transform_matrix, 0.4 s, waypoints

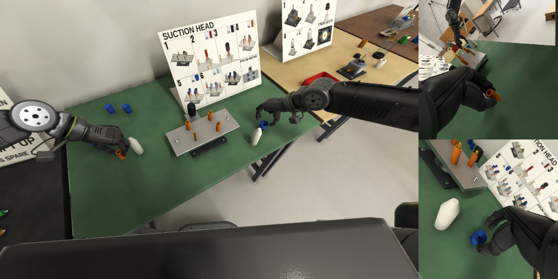R 495 -245 50, 0 0 -100, 74 68 0, 41, tips 13 12 104, 20 66 106, 5 67 105, -8 34 55, -18 33 50. L 372 257 82, 0 1 -100, -15 99 1, 8, tips 12 -26 104, 20 -48 106, 6 -45 105, -8 -34 51, -18 -34 46. Base. Camera 123 -4 510, 54 -4 -84, -7 -100 0
right matrix: -0.678 0.735 0.002 0.495 0.735 0.678 -0.001 -0.245 -0.002 0.001 -1.000 0.050; gripper: 0.041; thumb: 0.013 0.012 0.104; index: 0.020 0.066 0.106; middle: 0.005 0.067 0.105; ring: -0.008 0.034 0.055; little: -0.018 0.033 0.050
left matrix: -0.989 -0.148 -0.004 0.372 -0.148 0.989 0.008 0.257 0.003 0.009 -1.000 0.082; gripper: 0.008; thumb: 0.012 -0.026 0.104; index: 0.020 -0.048 0.106; middle: 0.006 -0.045 0.105; ring: -0.008 -0.034 0.051; little: -0.018 -0.034 0.046
base: 0.000 0.000 0.000

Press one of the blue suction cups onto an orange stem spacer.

right matrix: -0.680 0.733 0.004 0.495 0.733 0.680 0.000 -0.244 -0.003 0.003 -1.000 0.051; ring: -0.009 0.033 0.056; little: -0.018 0.033 0.049
left matrix: -0.953 -0.304 0.001 0.390 -0.304 0.953 -0.001 0.156 -0.001 -0.002 -1.000 0.119; gripper: 0.000; thumb: 0.014 -0.033 0.102; index: 0.019 -0.042 0.104; middle: 0.005 -0.044 0.104; ring: -0.009 -0.035 0.050; little: -0.018 -0.034 0.045
